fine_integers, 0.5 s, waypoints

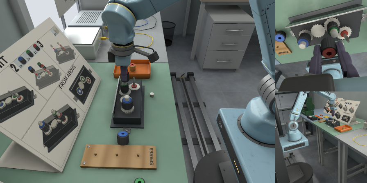R 563 -24 136, 1 1 -100, -2 -100 -1, 26. Camera 499 474 491, 3 -77 -64, -100 -3 -1
56274,-2423,13571,-31317,249,-214,2647

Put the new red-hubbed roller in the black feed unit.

53610,-7266,12120,-31358,-136,-126,0
